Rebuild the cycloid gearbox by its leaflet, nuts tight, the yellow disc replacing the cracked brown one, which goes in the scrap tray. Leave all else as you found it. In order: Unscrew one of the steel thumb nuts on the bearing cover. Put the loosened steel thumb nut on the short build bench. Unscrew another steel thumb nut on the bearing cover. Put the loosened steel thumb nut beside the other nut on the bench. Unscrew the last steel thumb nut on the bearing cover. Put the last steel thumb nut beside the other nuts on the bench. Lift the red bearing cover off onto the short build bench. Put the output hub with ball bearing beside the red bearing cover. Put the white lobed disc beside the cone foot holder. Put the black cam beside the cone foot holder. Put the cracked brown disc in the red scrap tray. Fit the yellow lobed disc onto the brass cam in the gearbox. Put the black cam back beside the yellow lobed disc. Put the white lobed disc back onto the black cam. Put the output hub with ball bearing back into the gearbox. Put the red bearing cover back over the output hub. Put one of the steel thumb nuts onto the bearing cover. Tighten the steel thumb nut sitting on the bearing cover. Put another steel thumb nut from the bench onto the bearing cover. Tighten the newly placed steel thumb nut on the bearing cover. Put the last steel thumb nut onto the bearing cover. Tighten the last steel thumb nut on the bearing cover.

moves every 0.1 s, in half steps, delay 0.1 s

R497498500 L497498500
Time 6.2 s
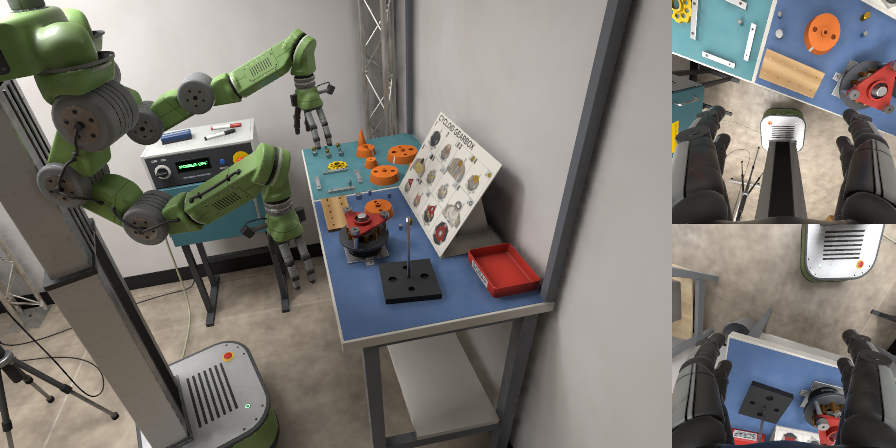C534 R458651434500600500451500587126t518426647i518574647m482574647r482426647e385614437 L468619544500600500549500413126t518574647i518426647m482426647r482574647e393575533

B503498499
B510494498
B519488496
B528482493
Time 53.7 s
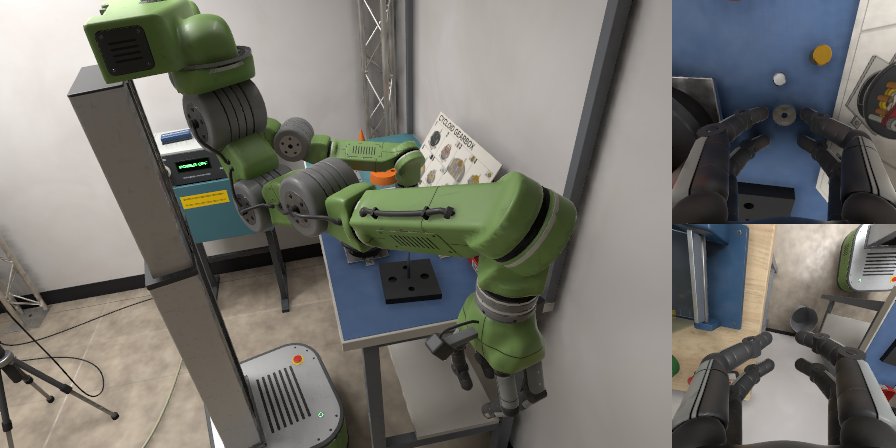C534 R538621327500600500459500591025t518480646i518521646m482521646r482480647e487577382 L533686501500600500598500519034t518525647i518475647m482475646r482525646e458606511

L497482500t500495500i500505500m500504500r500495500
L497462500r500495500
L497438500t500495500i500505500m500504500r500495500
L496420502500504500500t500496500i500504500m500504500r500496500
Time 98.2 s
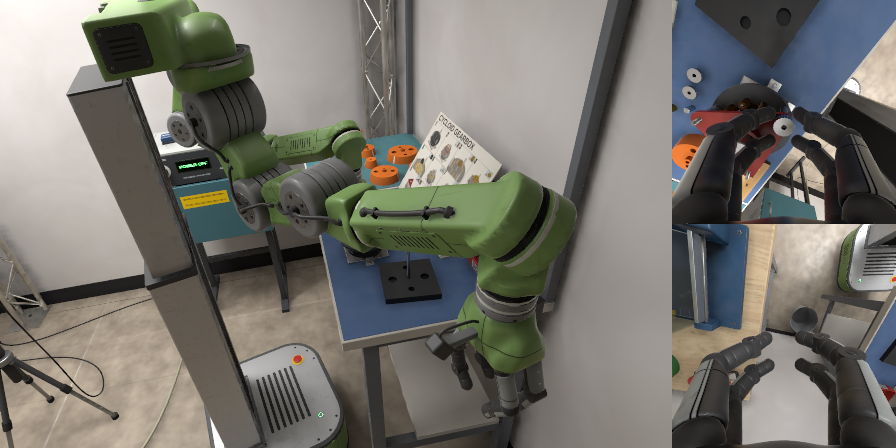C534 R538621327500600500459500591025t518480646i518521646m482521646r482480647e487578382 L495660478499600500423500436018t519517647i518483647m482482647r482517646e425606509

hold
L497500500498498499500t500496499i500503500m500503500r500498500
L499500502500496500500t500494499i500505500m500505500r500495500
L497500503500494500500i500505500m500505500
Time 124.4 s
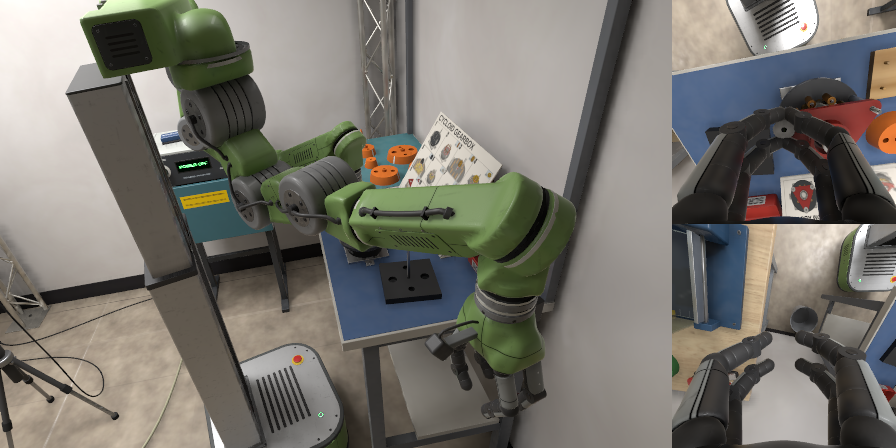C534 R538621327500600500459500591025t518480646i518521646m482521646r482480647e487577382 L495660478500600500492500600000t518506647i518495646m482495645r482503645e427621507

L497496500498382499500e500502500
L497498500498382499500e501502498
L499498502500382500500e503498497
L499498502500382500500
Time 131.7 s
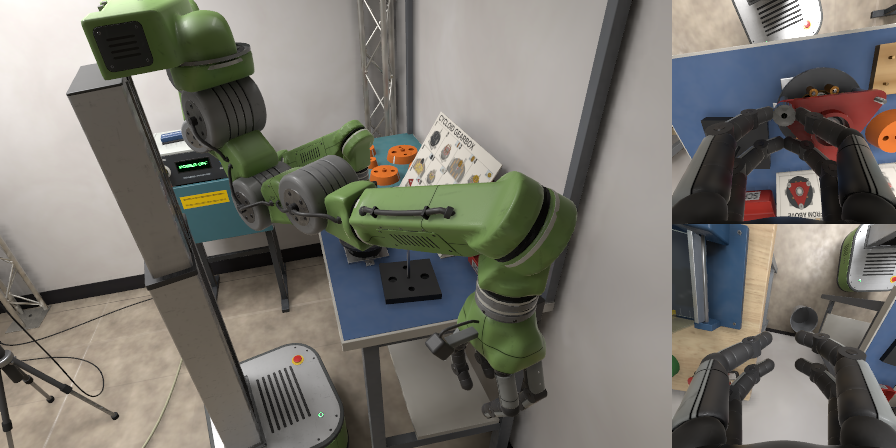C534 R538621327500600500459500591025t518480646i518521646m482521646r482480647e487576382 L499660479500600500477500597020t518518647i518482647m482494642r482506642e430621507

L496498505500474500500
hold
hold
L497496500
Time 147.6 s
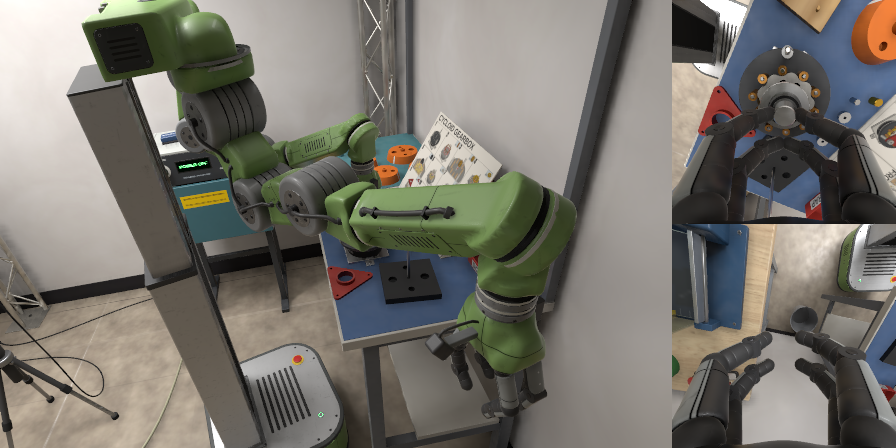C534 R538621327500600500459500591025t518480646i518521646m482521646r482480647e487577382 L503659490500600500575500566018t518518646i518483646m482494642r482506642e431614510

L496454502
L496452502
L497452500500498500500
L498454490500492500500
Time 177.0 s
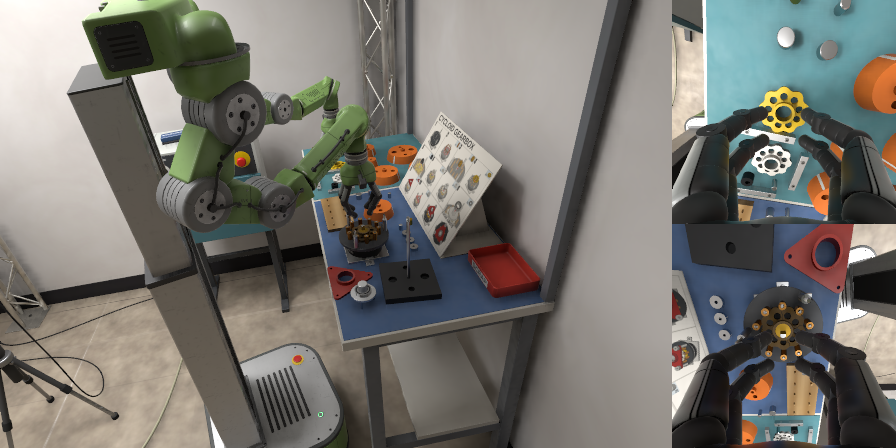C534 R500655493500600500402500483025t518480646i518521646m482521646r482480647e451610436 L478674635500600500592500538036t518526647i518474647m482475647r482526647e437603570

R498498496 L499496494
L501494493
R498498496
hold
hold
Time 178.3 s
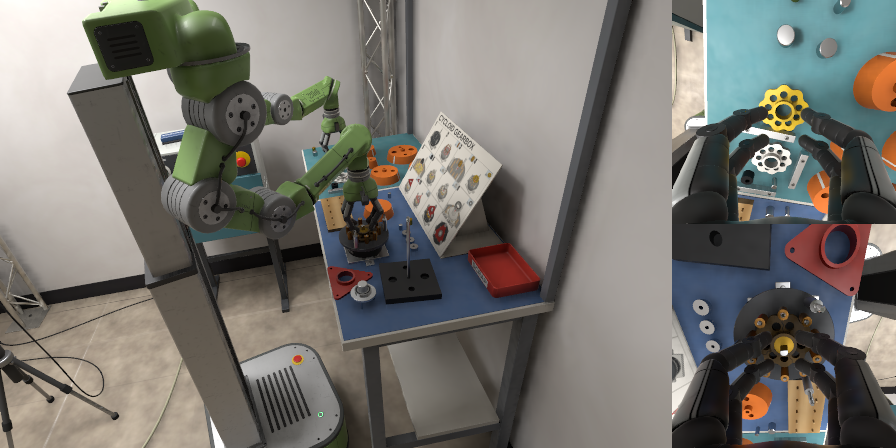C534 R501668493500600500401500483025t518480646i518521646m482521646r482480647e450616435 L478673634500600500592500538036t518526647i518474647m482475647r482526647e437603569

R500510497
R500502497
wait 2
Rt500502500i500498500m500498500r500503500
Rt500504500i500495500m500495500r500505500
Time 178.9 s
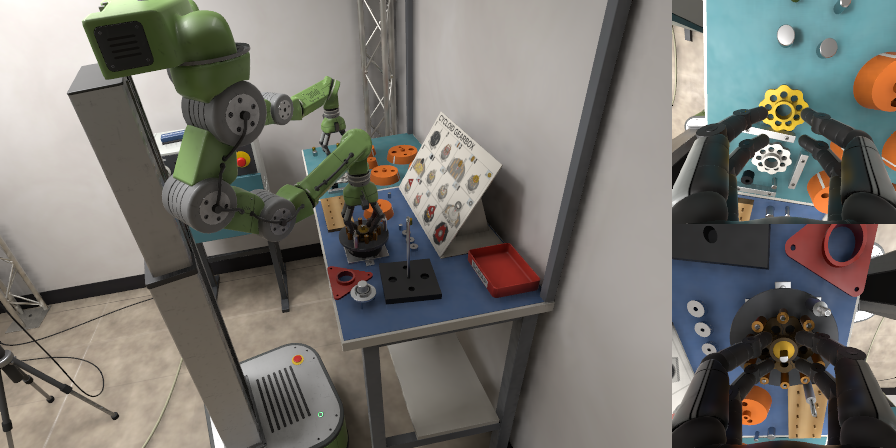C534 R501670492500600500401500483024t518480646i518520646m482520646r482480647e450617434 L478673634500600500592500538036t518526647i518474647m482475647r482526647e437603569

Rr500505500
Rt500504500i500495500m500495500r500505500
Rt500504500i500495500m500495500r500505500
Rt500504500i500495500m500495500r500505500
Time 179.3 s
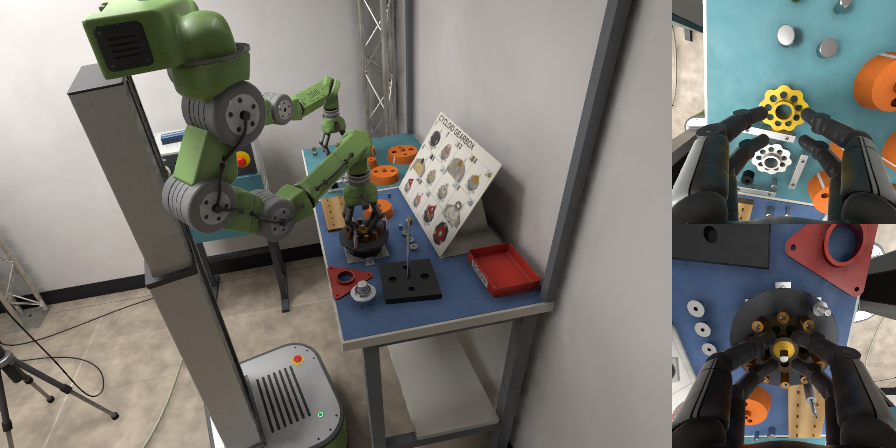C534 R501670492500600500401500483013t518486646i518514646m482515647r482486647e450617434 L478673634500600500592500538036t518526647i518474647m482475647r482526647e437603569

Rt500504500i500495500m500495500r500505500
Rt500504501i500495500m500495500r500506500
Rt500504501i500494500m500494500r500507500
Rt500505500i500496499m500494499r500508499
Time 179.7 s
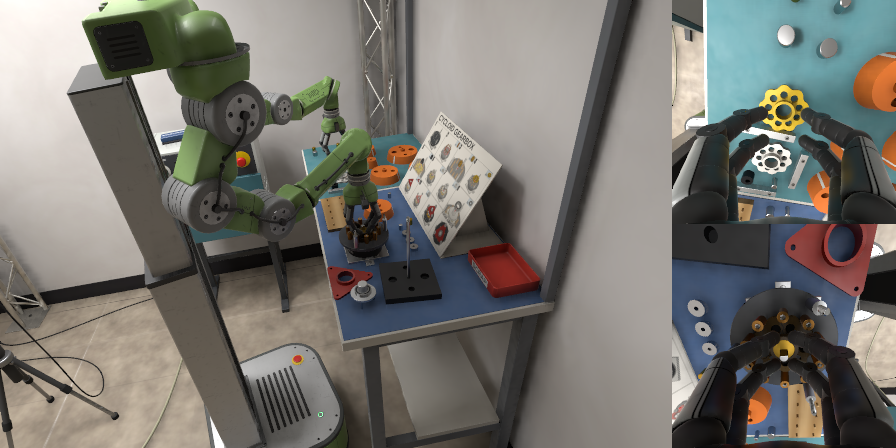C534 R501670493500600500401500483006t518490647i518512648m482512648r482489648e450617434 L478673634500600500592500538036t518526647i518474647m482475647r482526647e437603569

Rt500506499i500498499m500498499
Rt500504497i500491496m500492496r500510495
Rt500508496i500485494m500486494r500515493
Rt500510494i500481491m500481491r500519490
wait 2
R500500497t499509496
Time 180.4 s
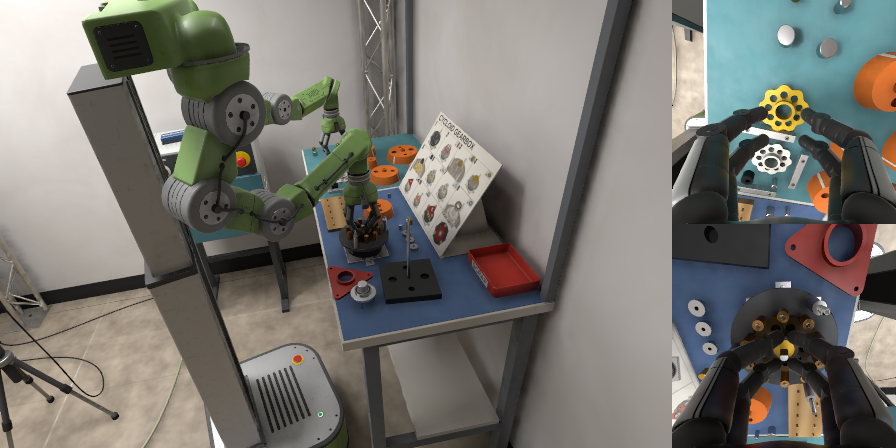C534 R501670493500600500401500483002t520494645i518512647m482512647r482489648e450617434 L478673634500600500592500538036t518526647i518474647m482475647r482526647e437603569

R500498497
R500492497
R498486499
R497478497
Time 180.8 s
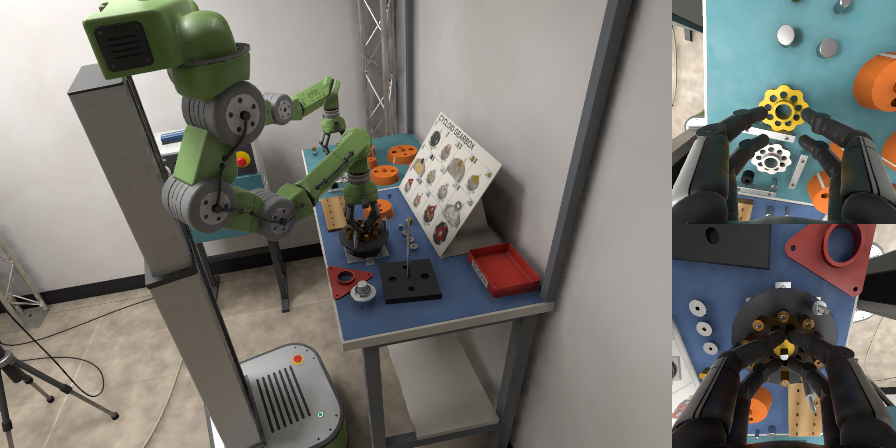C534 R501669492500600500401500483001t520495645i518512647m482512647r482489648e450617434 L478673634500600500592500538036t518526647i518474647m482475647r482526647e437603569

R498472496
R500470497
R500470497
R498470499
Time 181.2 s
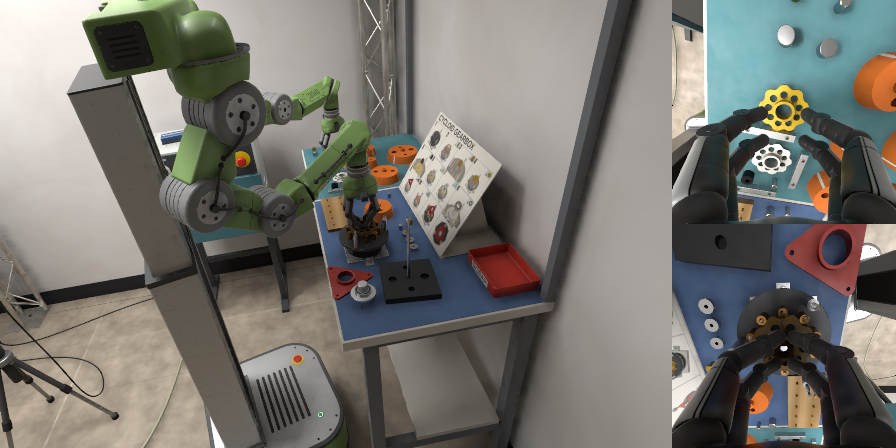C534 R500662492500600500401500483001t520494645i518512647m482511647r482489648e450614435 L478673634500600500592500538036t518526647i518474647m482475647r482526647e437603569

R498470499
R500470497
R501470496
R502468494
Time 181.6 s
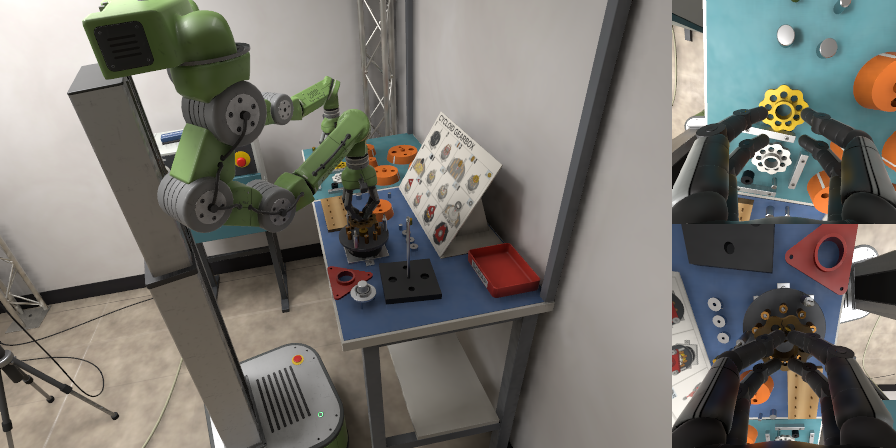C534 R501656492500600500401500483001t520494645i518512647m482511647r482489648e451611435 L478673634500600500592500538036t518526647i518474647m482475647r482526647e437603569

R509468492
R532474479
R559482465498500499500
R580488454500500497500
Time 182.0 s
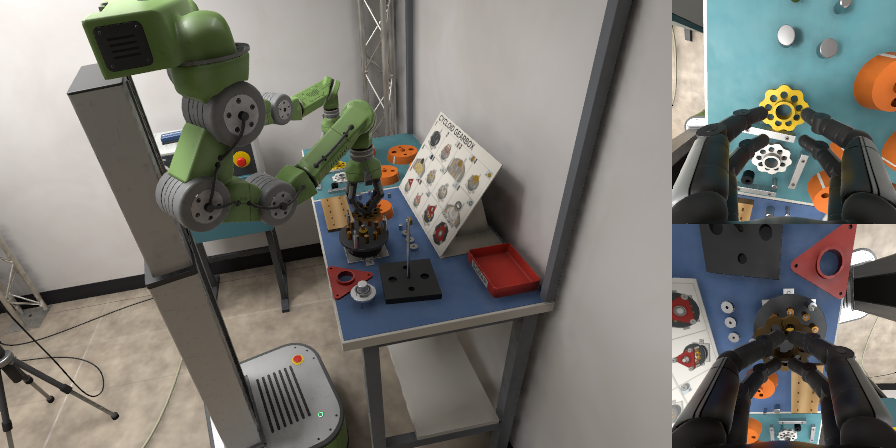C534 R505651490500600500402500483001t520494645i518512647m482511647r482489648e452608436 L478673634500600500592500538036t518526647i518474647m482475647r482526647e437603569

R594494447501500496500
R596498444501500496500
R598498445501500496500
R598498448
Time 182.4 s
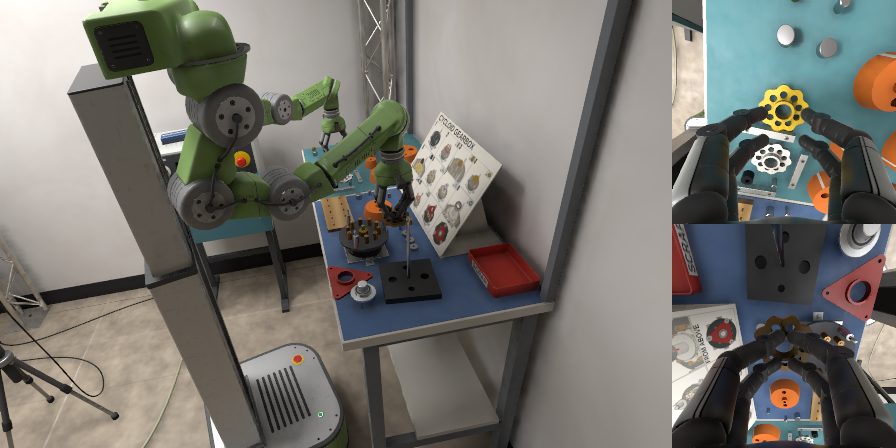C534 R528650478502600501402502483001t520494645i518512647m482511647r482489648e462606438 L478673634500600500592500538036t518526647i518474647m482475647r482526647e437603569

R600498449499500494500
R602500453501500493500
R602500456
R605498459499500494500
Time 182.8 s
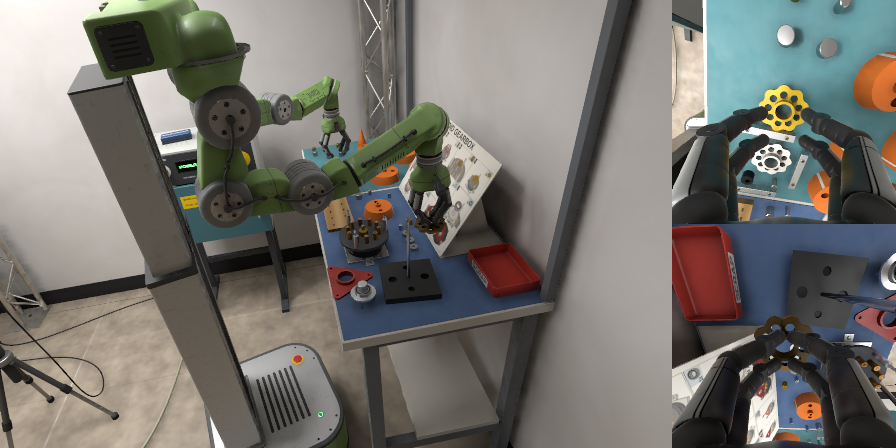C534 R549650468504600501402504483001t520495645i518512647m482511647r482489648e477604440 L478673634500600500592500538036t518526647i518474647m482475647r482526647e436603569

R607498463501500493500
R607500468
R607504473501500493500
R600518478501500493500
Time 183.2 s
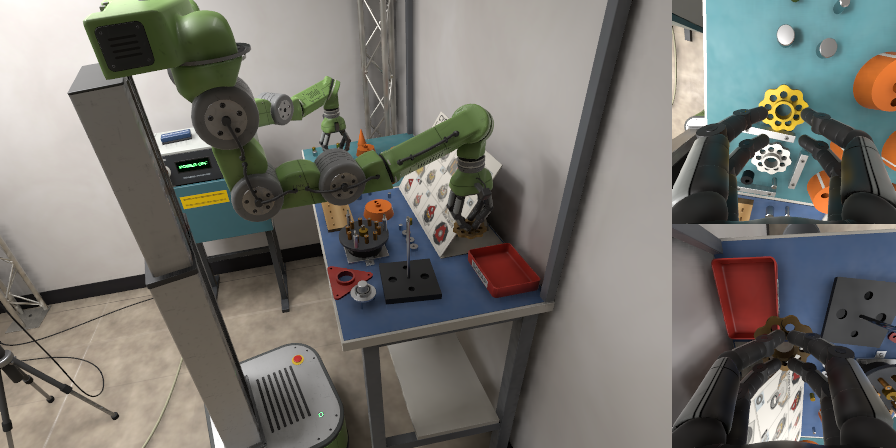C534 R570651462506600501402506483001t520495645i518512647m482511647r482489648e490601440 L478673634500600500592500538036t518526647i518474647m482475647r482526647e436603569

R590536480502500494500
R567554484502500494500
R540564491
R518558497
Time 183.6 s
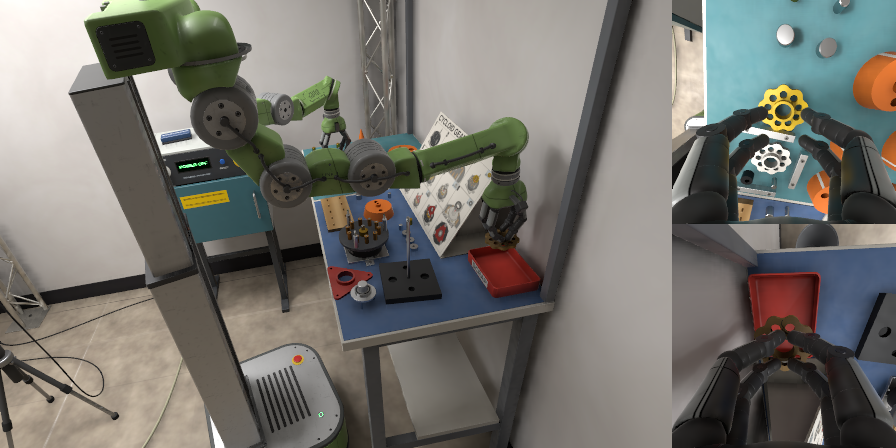C534 R588662458508600502402508482001t520495645i518511647m482511647r482489648e507598441 L478673634500600500592500538036t518526647i518474647m482475647r482526647e436603569

R506540499
R497524500
R497512500
R497504500500500497500
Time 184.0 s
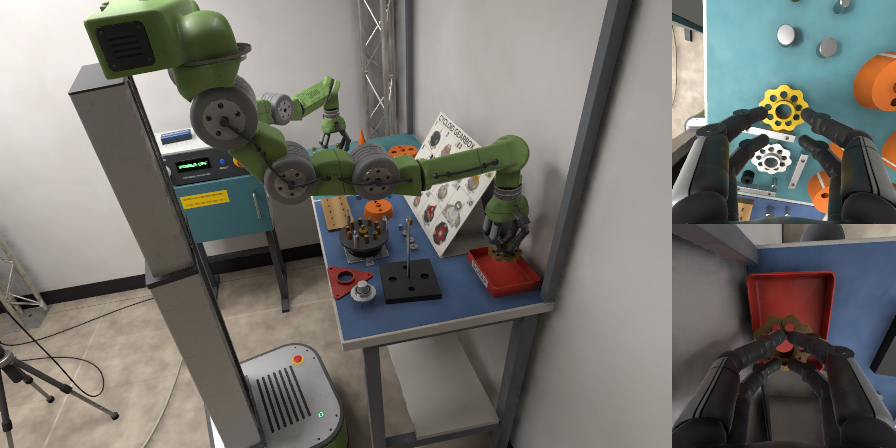C534 R589668458509600502402509483001t520495645i518511647m482511647r482489648e507599441 L478673634500600500592500538036t518526647i518474647m482475647r482526647e436603569

hold
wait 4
R497498497
hold
hold
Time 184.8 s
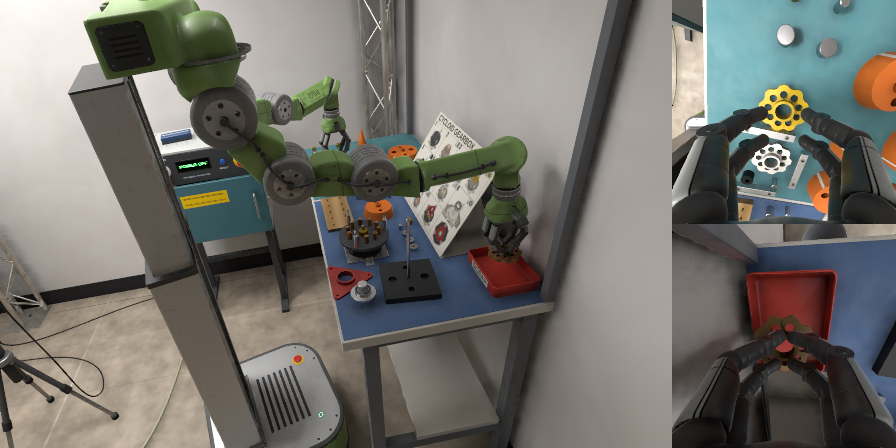C534 R589668458510599502402510483001t520495645i518511647m482511647r482489648e507600441 L478673634500600500592500538036t518526647i518474647m482475647r482526647e436603569

R493510499
R488522498
R491538498
R496544499
R497542497
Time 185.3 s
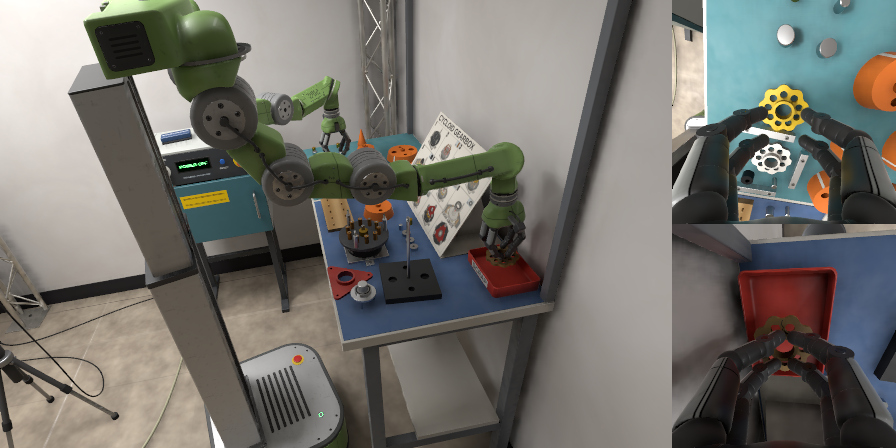C534 R587674458510600502402510483001t520495645i518511647m482511647r482489648e506603441 L478673634500600500592500538036t518526647i518474647m482475647r482526647e436603569

R498532499
R498526499
R497518497
R497508497
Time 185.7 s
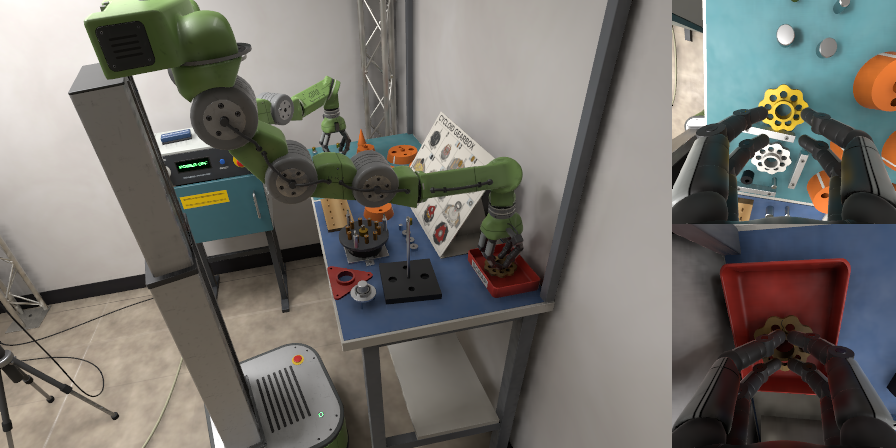C534 R587681458509600502402510483001t520495645i518511647m482511647r482489648e507604441 L478673634500600500592500538036t518526647i518474647m482475647r482526647e436603569

hold
hold
Rt499507496i500482492m500483492
Rt499502498i500488494m500489494r500513493
Rt499492500i500500498m500500498r500501497
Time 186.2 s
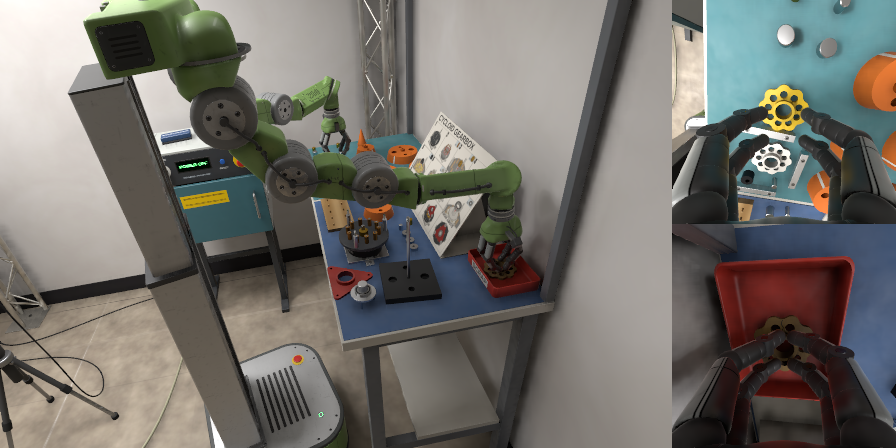C534 R587682458510600502402510483001t520495645i518511647m482511647r482489648e507605441 L478673634500600500592500538036t518526647i518474647m482475647r482526647e436603569

Rt499486501i500508499m500509499r500492498
Rt499486502i500511501m500511501r500492499
Rt499491501i500510501m500510501
Rt499497500i500504500m500504500
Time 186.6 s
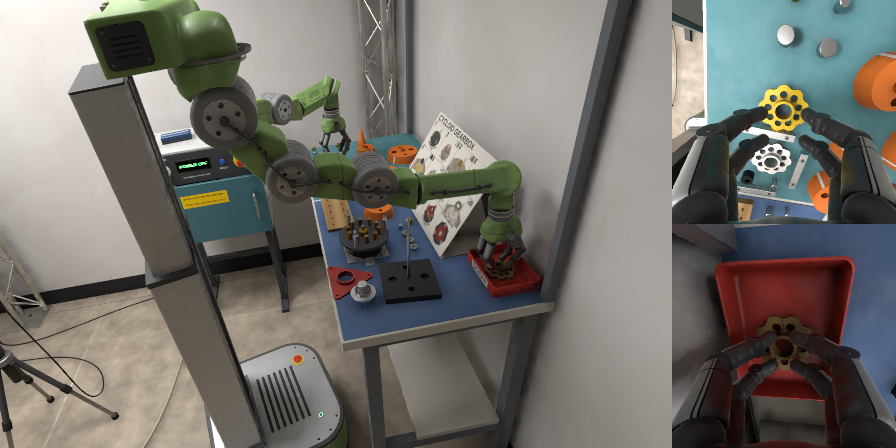C534 R587682458510599502402510483018t520482646i518517646m482517646r482483646e507605441 L478673634500600500592500538036t518526647i518474647m482475647r482526647e436603569

Rt499500500i500501500m500501500r500499500
hold
hold
L497512497t500499500i500502500m500502500r500497500
L497526497t500494499i500508498m500508498r500491498
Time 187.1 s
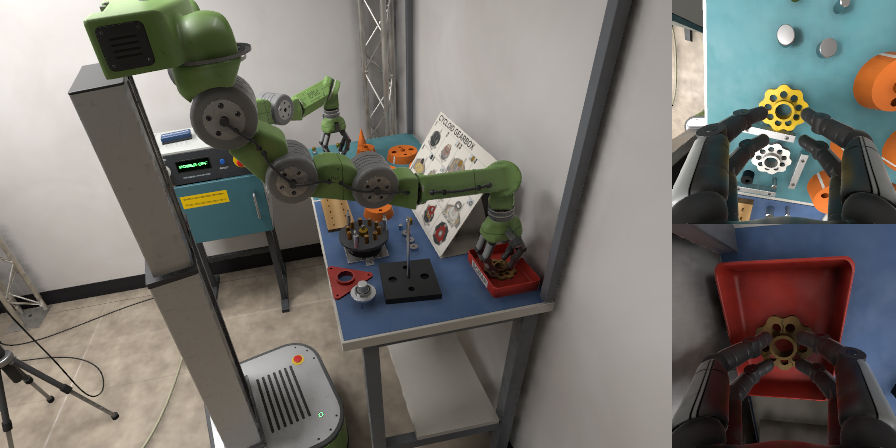C534 R587682458510599502402510483025t518480646i518521647m482521647r482480647e507605441 L478674634500600500592500538035t518526647i518474647m482475647r482526647e436603569

L497538497498498499500t500498500i500502500m500502500r500497500
L498542499t500496499i500506499m500506499r500494498
L498536499t500500501i500499501m500498501r500502501
L497524497
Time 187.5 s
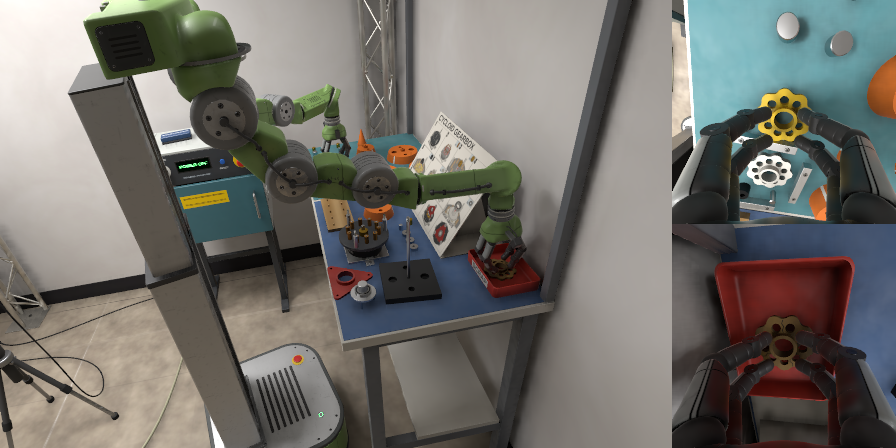C534 R587682458510599502402510483025t518480646i518521647m482521647r482480647e507605441 L478682634500600499592500539026t518522646i518479646m482480646r482520646e437604570

L498510496r500503501
L498502496
hold
hold
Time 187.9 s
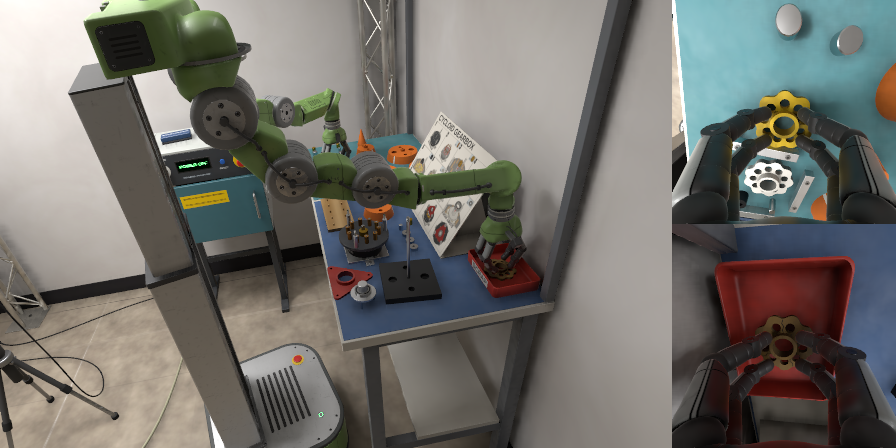C534 R587682458510599502402510483025t518480646i518521647m482521647r482480647e507605441 L478685634500600499592500539028t518522647i518478647m482478647r482523647e437605570

Lt500494500i500505500m500505500r500494500
hold
Lt500493500i500505500m500505500
Lt500494500i500505500m500505500r500494500
Lt500498499i500505500m500505500r500494500
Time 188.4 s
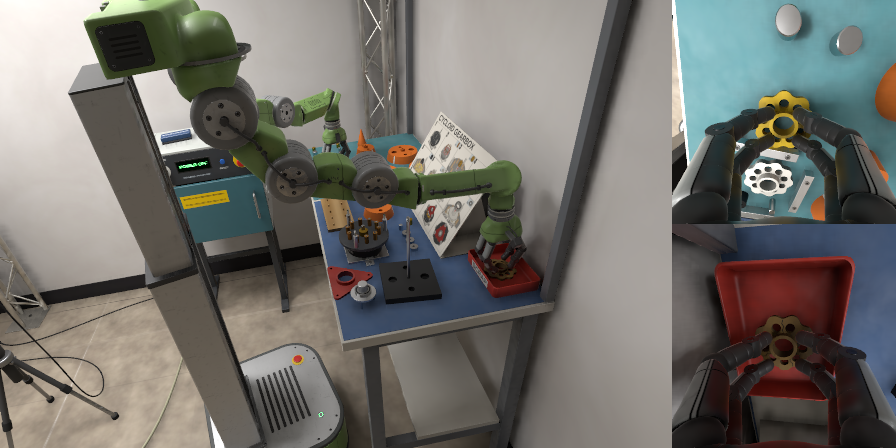C534 R587682458510599502402510483025t518480646i518521647m482521647r482480647e507605441 L478685634500600500592500539018t518516647i518482647m482482647r482517647e437605570

Li500501500m500505500r500494500
Lm500501500r500494500
Lt500494498i500506498m500504498r500495498
Lt500491497i500512495m500509496r500490495
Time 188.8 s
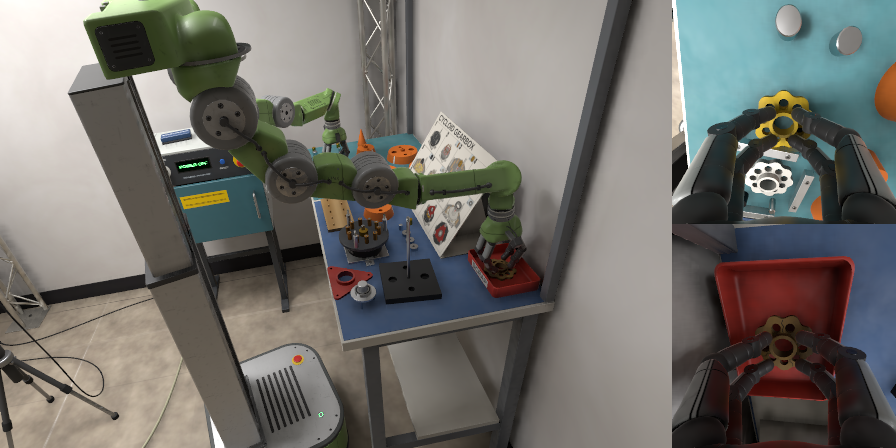C534 R587682458510599502402510483025t518480646i518521647m482521647r482480647e507605441 L478684634500600500592500539015t518515646i518483647m482485647r482512648e437605570

Li500514495m500511496r500490495
Lt500494498i500510496m500507497r500494497
Lt500496499i500509497m500506498r500494497
Lt500495498i500510496m500507497r500492496
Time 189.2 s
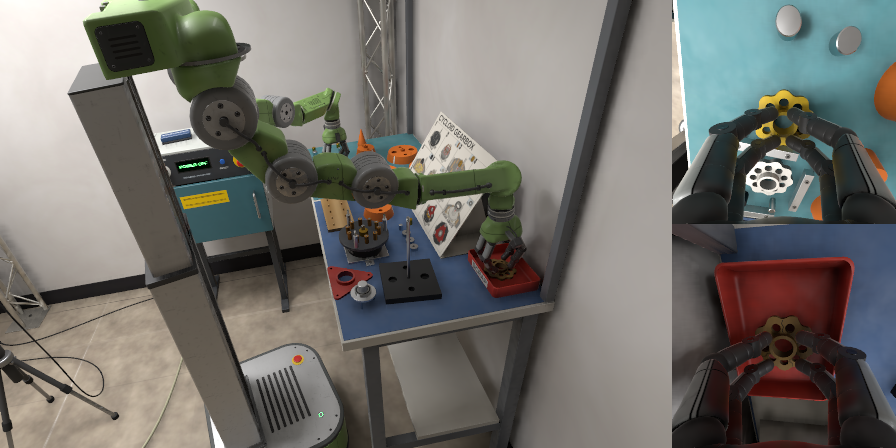C534 R587682458510599502402510483025t518480646i518521647m482521647r482480647e507604441 L478684634500600500592500539008t519510645i518486646m482489645r482510646e437605570

Lt500494498i500512496m500508497r500491496
Li500513495m500510496r500490496
R498490499 L498500499t500493497i500514494m500511495r500489495
R498476499 L498498499t499492497i500515494r500488495
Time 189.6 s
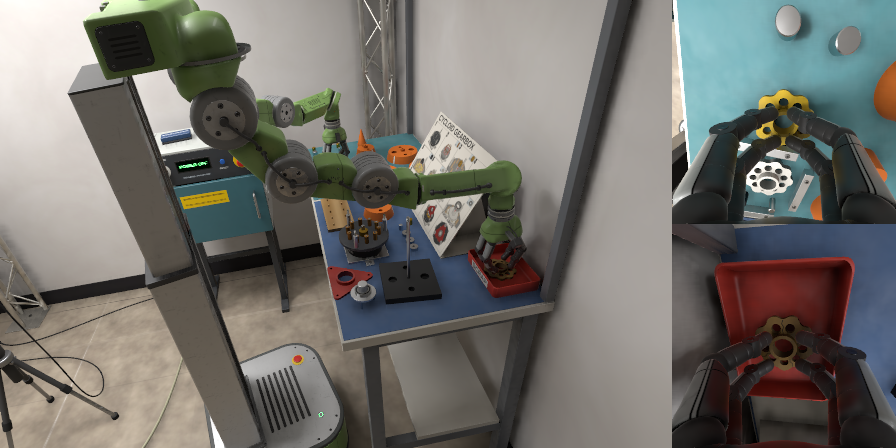C534 R587682458510600502402510483025t518480646i518521647m482521647r482480647e507604441 L478684634500600500592500539008t519510645i518486646m482490645r482509645e437605570

R498466499 L497494497
R497460497 L497488497t499494497i500513495m500508496r500490496
R497458497 L498476499t499495498i500510496m500506498r500492497
R497456497 L498464499
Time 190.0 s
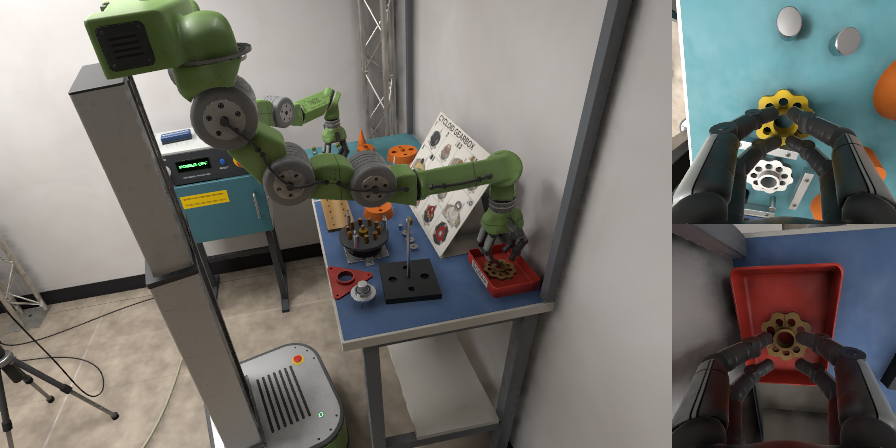C534 R587675458510599502402510483025t518480646i518521647m482521647r482480647e506604441 L478683634500600499592500539008t519510646i518486646m482490645r482510646e437605570

R492452488 L499450489
R483448473502500501500 L502434476500502500500
R470448451 L508424452
R455454425 L510428426499504502500t499494497i500512495m500508496r500490495
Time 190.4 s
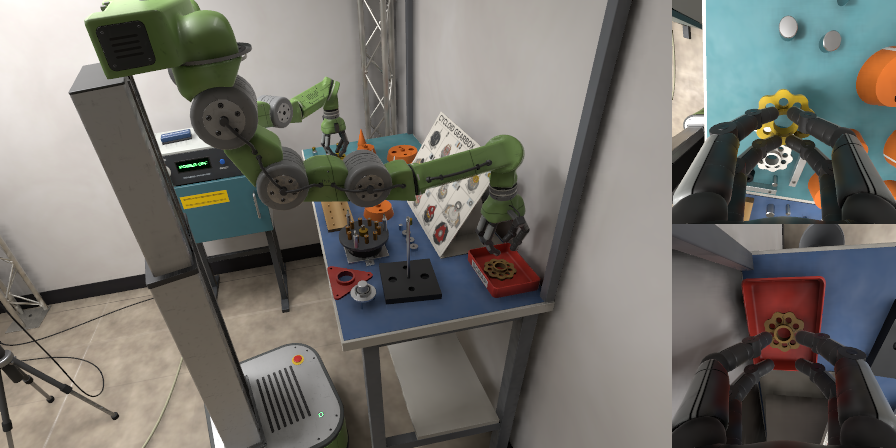C534 R584663453510599502402511483025t518480646i518521647m482521647r482480647e501603437 L478670630501600500592499538008t519510646i518486646m482490645r482510646e435604565

R445464409 L513438408499504502500t499493497i500514495m500509496r500489495
R442472402 L515448399499504502500t499492496i500515494m500510495r500488494
R441480401 L518460394499506502500
R441486401 L520470393499506502500
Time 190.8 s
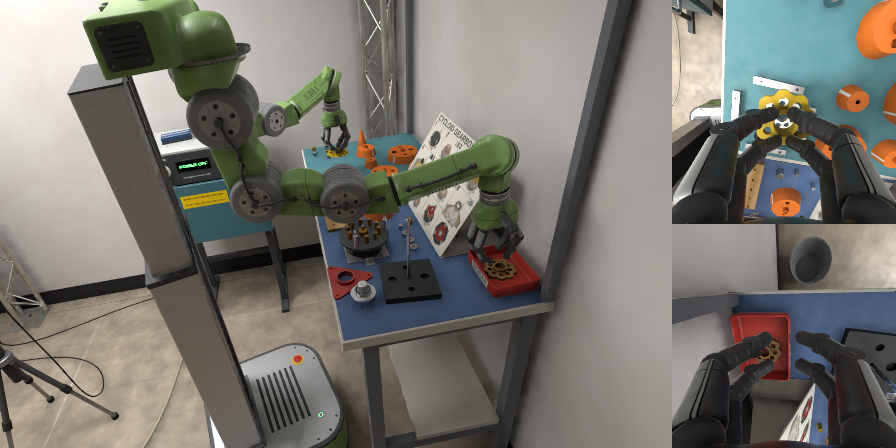C534 R573657434511599503402511483025t518480646i518521647m482521647r482480647e489606429 L482658609501600501594499535008t519510646i518486646m482491645r482510646e432606550

R440490403 L518476391497506500500
R441490401 L516480390
R441492401 L516482390497504500500
R439496400 L516486387499506502500
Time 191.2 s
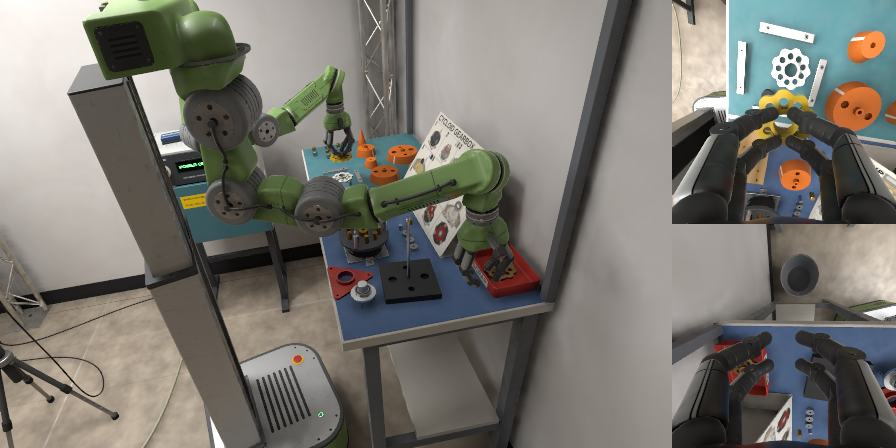C534 R562655416511599503402511483025t518480646i518521647m482521647r482480647e481608424 L485654589501600501594499533008t519510646i518486646m482491645r482510646e428607540

R438498402 L516488387499506502500
R439498400 L518490389497506500500
R439498400 L518492389497506500500
R440498403 L516494390497506500500
